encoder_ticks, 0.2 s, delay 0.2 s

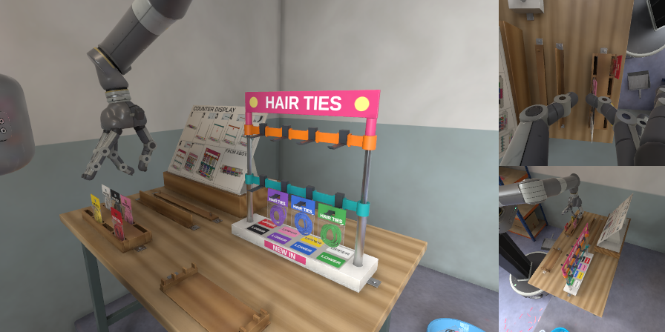R joints 25 74 70 97 -107 90 -109, 602 164 183, 2 -13 -99, -87 48 -8, 13, tips 0 -19 176, 30 125 157, 0 17 178, -30 116 164. Torso joints 869. Base. Camera -41 -343 375, 93 26 -25, 26 -96 -1
2334,2895,2847,3155,835,3073,803,13,0,-19,176,30,125,157,0,17,178,-30,116,164,869,0,0,2048

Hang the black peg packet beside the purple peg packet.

2191,2959,2853,2947,909,3121,702,13,0,-20,176,30,124,157,0,17,178,-30,121,159,869,0,0,2048
